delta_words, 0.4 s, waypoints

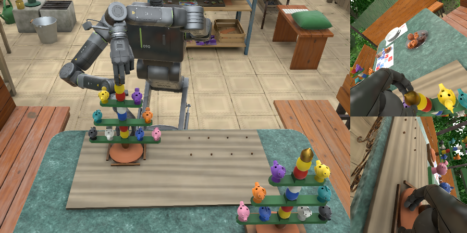R -210 953 1052, -22 86 -46, 89 -2 -46, 40, tips 14 19 124, 24 74 126, 6 74 125, -10 40 66, -21 39 60. L -189 615 981, 0 100 -1, -23 1 97, 24, tips 15 -30 124, 23 -71 125, 6 -67 125, -10 -40 61, -21 -40 55. Base. Camera 999, 1 63 78, 100 -2 0

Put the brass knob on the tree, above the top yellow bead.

R left 2 down 9 near 2 tipaway 1 cw 1 tipleft 1 open 6i500500500m500512503r500500499l500500500 L down 1 near 2 cw 41 close 15t501485496i499507498m500506498r500499496l500499497 B500500500
